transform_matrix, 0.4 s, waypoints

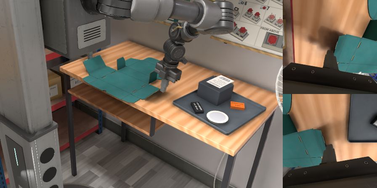R 468 -178 854, 0 17 -99, 0 -99 -17, 0. L 467 297 854, 0 -17 -99, 0 -99 17, 0. Base. Camera -614 -888 1584, 68 52 -51, 63 -77 5
right matrix: 1.000 -0.002 0.002 0.468 -0.002 -0.986 0.168 -0.178 0.001 -0.168 -0.986 0.854; gripper: 0.000
left matrix: 1.000 0.002 0.002 0.467 0.002 -0.986 -0.165 0.297 0.002 0.165 -0.986 0.854; gripper: 0.000
base: 0.000 0.000 0.000

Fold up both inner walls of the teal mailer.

right matrix: 1.000 -0.002 0.002 0.468 -0.002 -0.992 0.123 -0.126 0.002 -0.123 -0.992 0.869
left matrix: 1.000 0.002 0.001 0.468 0.002 -0.992 -0.124 0.246 0.001 0.124 -0.992 0.870
